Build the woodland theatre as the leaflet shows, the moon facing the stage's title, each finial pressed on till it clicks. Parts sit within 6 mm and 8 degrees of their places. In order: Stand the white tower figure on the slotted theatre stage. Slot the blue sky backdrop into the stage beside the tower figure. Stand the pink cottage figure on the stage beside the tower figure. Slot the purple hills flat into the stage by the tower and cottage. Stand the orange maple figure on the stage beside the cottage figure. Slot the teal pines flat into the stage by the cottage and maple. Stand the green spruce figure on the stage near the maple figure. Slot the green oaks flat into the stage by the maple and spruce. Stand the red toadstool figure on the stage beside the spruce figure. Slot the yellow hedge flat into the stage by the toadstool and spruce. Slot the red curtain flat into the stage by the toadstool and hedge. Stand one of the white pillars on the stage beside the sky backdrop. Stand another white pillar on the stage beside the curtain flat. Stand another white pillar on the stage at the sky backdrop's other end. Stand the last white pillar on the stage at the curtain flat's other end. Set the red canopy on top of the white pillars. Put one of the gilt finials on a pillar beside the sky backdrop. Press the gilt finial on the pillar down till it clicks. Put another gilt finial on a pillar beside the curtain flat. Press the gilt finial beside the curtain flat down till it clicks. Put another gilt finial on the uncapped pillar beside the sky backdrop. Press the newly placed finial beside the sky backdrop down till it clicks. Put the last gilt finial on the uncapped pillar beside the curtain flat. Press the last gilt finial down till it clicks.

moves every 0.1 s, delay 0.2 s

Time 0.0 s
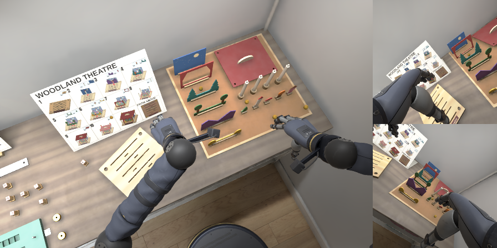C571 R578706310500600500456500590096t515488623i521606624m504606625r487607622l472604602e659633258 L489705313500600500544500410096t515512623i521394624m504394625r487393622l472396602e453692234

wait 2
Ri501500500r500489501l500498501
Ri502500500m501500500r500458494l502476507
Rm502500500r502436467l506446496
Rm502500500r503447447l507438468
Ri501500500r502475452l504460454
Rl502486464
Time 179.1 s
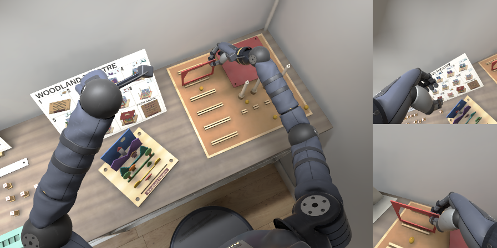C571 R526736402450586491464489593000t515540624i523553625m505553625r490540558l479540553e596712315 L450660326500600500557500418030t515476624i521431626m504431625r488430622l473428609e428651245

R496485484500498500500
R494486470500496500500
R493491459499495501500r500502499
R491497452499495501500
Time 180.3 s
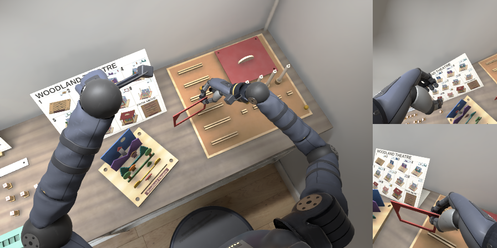C571 R515729354451585480448490585000t515540624i523553625m505553625r490543556l478541551e613720301 L450660326500600500557500418030t515476624i521431626m504431625r488430622l473428609e428651245

R476500456499493501500
R474499456498494501500
R471499458499494500500
R469499460499493500500
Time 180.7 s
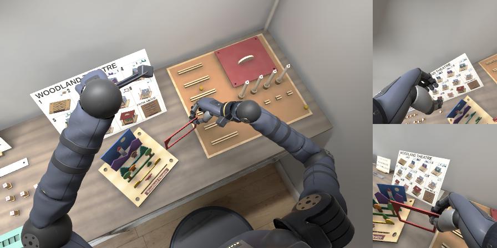C571 R504729331453584473439492579000t515540624i523553625m505553625r490543556l478541551e609725297 L450660326500600500557500418030t515476624i521431626m504431625r488430622l473428609e428651245

R467499461499493501500
R467499462499493501500t501518493
R467499462499493501500
R468501463499494500500
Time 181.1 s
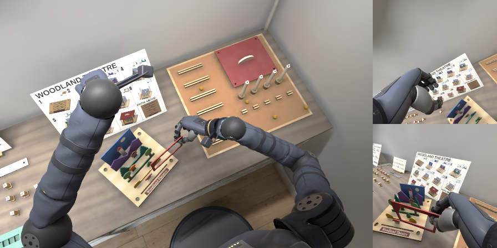C571 R490729314456583467432492572000t514540624i523553625m505553625r490543556l478541551e597730296 L450660326500600500557500418030t515476624i521431626m504431625r488430622l473428609e428650245

R476510472499496500500
R485521483499497501500
R494521492
R499515498
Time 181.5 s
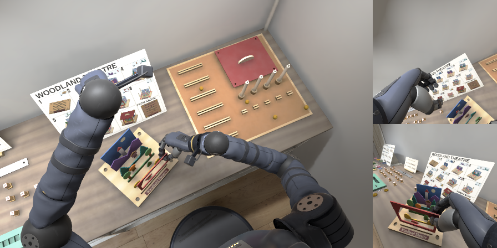C571 R479733301458583463427493567000t514540624i523553625m505553625r490543556l478541551e588735293 L450660326500600500557500418030t515476624i521431626m504431625r488430622l473428609e428650245

R501508500500500500500
hold
hold
hold
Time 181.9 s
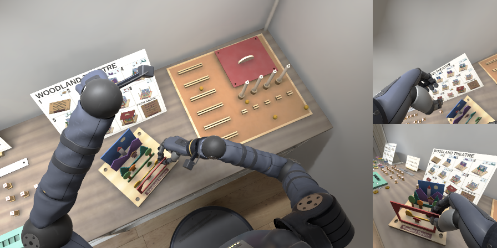C571 R479738301458583463426493567000t514540624i523553625m505553625r490543556l478541551e589736291 L450660326500600500557500418030t515476624i521431626m504431625r488430622l473428609e428651245

hold
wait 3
Ri499491497
hold
hold
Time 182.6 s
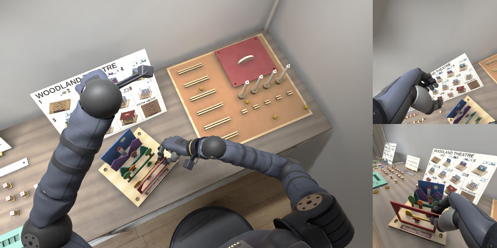C571 R479738301458583463426493567000t514540624i523553625m505553625r490543556l478541551e589736291 L450660326500600500557500418030t515476624i521431626m504431625r488430622l473428609e428651245

R499501500
R499502500499501500500
R499502499
R499502500
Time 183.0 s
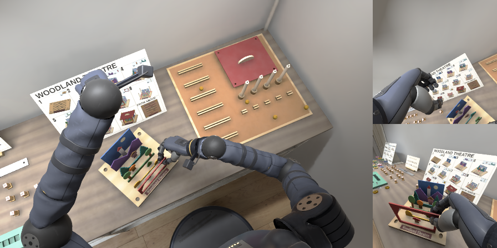C571 R479738301458583463426493567000t514540624i525552626m505553625r490543556l478541551e589736291 L450660326500600500557500418030t515476624i521431626m504431625r488430622l473428609e428651245

hold
R500501500
R500502500
R500502501
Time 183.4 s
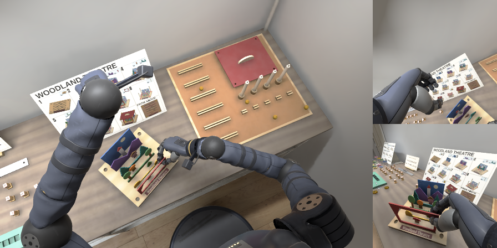C571 R479739301458582462427493568000t514540624i525552626m505553625r490543556l478541551e589736290 L450660326500600500557500418030t515476624i521431626m504431625r488430622l473428609e428651245

R501502501
R501501502
R502501501501500500500
R501501500501500499500t502519492m500492496
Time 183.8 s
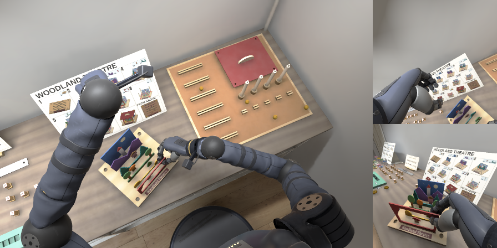C571 R479739301457582462427493568000t514540624i525552626m505553625r490543556l478541551e590736290 L450660326500600500557500418030t515476624i521431626m504431625r488430622l473428609e428651245

R500502498502500498500
R498502498502500498500
R497502498502500498500
R498503498
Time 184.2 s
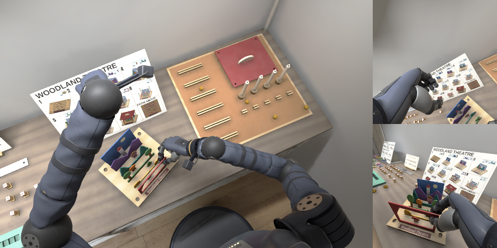C571 R479739301458584464427493568000t515540624i525552626m506553625r490543556l478541551e590736290 L450660326500600500557500418030t515476624i521431626m504431625r488430622l473428609e428651245

R499503498501500499500
hold
hold
hold
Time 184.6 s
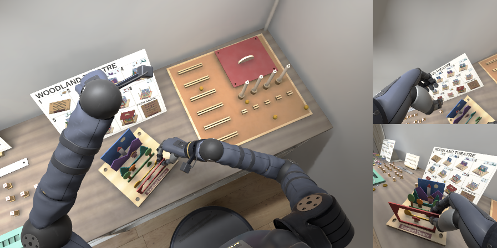C571 R478740300460585466427492568000t515540624i525552626m506553625r490543556l478541551e588736290 L450660326500600500557500418030t515476624i521431626m504431625r488430622l473428609e428651245

hold
R500500501
R500497501
R501497500499500500500
R501498500498501501500
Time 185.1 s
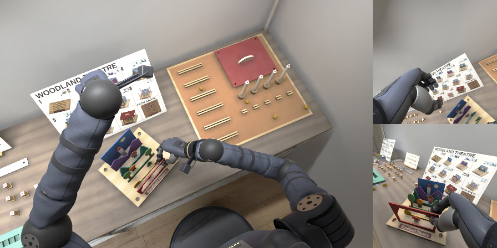C571 R478739300460585466427493568000t515540624i525552626m506553625r490543556l478541551e588736290 L450660326500600500557500418030t515476624i521431626m504431625r488430622l473428609e428651245

R501499500498502501500
R501498500497502501500
R501498501
R501499501498501500500
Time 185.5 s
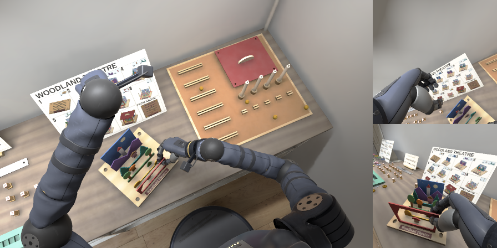C571 R479738300458583464428494569000t515540624i525552626m506553625r490543556l478541551e588736290 L450660326500600500557500418030t515476624i521431626m504431625r488430622l473428609e428651245

hold
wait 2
Rt502519492i497491496
hold
hold
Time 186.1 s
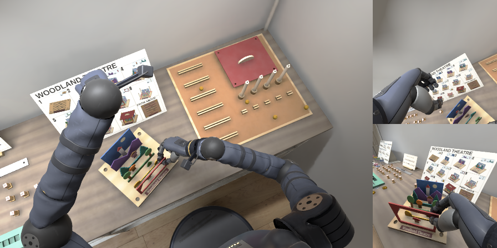C571 R479738301458583463429495570000t515540624i525552626m506553625r490543556l478541551e588736290 L450660326500600500557500418030t515476624i521431626m504431625r488430622l473428609e428651245

hold
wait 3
R500501500
hold
R500502500
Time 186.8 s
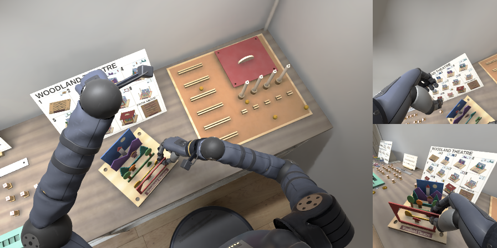C571 R479738301458583463429495570000t515540624i524552625m506553625r490543556l478541551e588736290 L450660326500600500557500418030t515476624i521431626m504431625r488430622l473428609e428651245

R500502501500501501500
R499502501
R499502500500500500500
R500502500
